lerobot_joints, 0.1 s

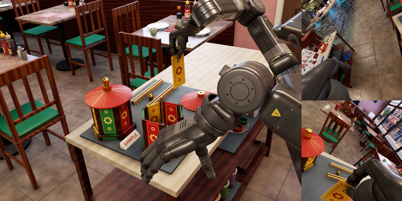R joints 153 42 -109 104 88 -104 90, 477 -257 324, 9 -8 -99, 75 -65 12, 0, tips 14 40 123, 24 52 125, 6 53 124, -10 42 56, -22 42 51. L joints 14 120 29 101 114 -79 25, 410 380 345, 0 0 -100, -100 0 0, 96, tips 15 12 123, 21 -106 124, 4 -106 125, -13 -107 122, -28 -104 102. Torso joints 193. Base. Camera 360 788 748, 19 -84 -51, -98 -18 -8
{"right_j1.pos": 153.3, "right_j2.pos": 42.4, "right_j3.pos": -109.2, "right_j4.pos": 104.3, "right_j5.pos": 87.6, "right_j6.pos": -103.9, "right_j7.pos": 90.1, "right_grip.pos": 0, "right_thumb_x.pos": 14.3, "right_thumb_y.pos": 39.9, "right_thumb_z.pos": 123.3, "right_index_x.pos": 23.7, "right_index_y.pos": 52.0, "right_index_z.pos": 125.5, "right_middle_x.pos": 5.7, "right_middle_y.pos": 53.1, "right_middle_z.pos": 124.4, "right_ring_x.pos": -10.4, "right_ring_y.pos": 42.2, "right_ring_z.pos": 55.8, "right_little_x.pos": -22.2, "right_little_y.pos": 42.3, "right_little_z.pos": 50.9, "left_j1.pos": 14.1, "left_j2.pos": 120.2, "left_j3.pos": 28.8, "left_j4.pos": 101.4, "left_j5.pos": 114.0, "left_j6.pos": -79.4, "left_j7.pos": 24.6, "left_grip.pos": 100, "left_thumb_x.pos": 15.0, "left_thumb_y.pos": 12.0, "left_thumb_z.pos": 123.1, "left_index_x.pos": 21.1, "left_index_y.pos": -105.6, "left_index_z.pos": 124.2, "left_middle_x.pos": 4.0, "left_middle_y.pos": -106.2, "left_middle_z.pos": 125.3, "left_ring_x.pos": -12.6, "left_ring_y.pos": -106.9, "left_ring_z.pos": 121.5, "left_little_x.pos": -28.2, "left_little_y.pos": -104.4, "left_little_z.pos": 102.2, "t1.pos": 193.1, "forward.pos": 0.0, "left.pos": 0.0, "turn_left.pos": 0.0}

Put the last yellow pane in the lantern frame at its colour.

{"right_j1.pos": 152.3, "right_j2.pos": 32.3, "right_j3.pos": -107.0, "right_j4.pos": 101.1, "right_j5.pos": 92.2, "right_j6.pos": -106.6, "right_j7.pos": 98.7, "right_grip.pos": 0, "right_thumb_x.pos": 21.7, "right_thumb_y.pos": 82.2, "right_thumb_z.pos": 95.6, "right_index_x.pos": 16.9, "right_index_y.pos": 27.1, "right_index_z.pos": 111.5, "right_middle_x.pos": 4.6, "right_middle_y.pos": 31.9, "right_middle_z.pos": 110.4, "right_ring_x.pos": -10.6, "right_ring_y.pos": 42.4, "right_ring_z.pos": 55.7, "right_little_x.pos": -21.8, "right_little_y.pos": 42.3, "right_little_z.pos": 50.7, "left_j1.pos": 14.2, "left_j2.pos": 120.2, "left_j3.pos": 28.8, "left_j4.pos": 101.3, "left_j5.pos": 114.0, "left_j6.pos": -79.4, "left_j7.pos": 24.6, "left_grip.pos": 100, "left_thumb_x.pos": 15.0, "left_thumb_y.pos": 12.0, "left_thumb_z.pos": 123.1, "left_index_x.pos": 21.1, "left_index_y.pos": -105.6, "left_index_z.pos": 124.2, "left_middle_x.pos": 4.0, "left_middle_y.pos": -106.2, "left_middle_z.pos": 125.3, "left_ring_x.pos": -12.6, "left_ring_y.pos": -106.9, "left_ring_z.pos": 121.5, "left_little_x.pos": -28.2, "left_little_y.pos": -104.4, "left_little_z.pos": 102.2, "t1.pos": 193.1, "forward.pos": -0.1, "left.pos": 0.0, "turn_left.pos": 0.0}
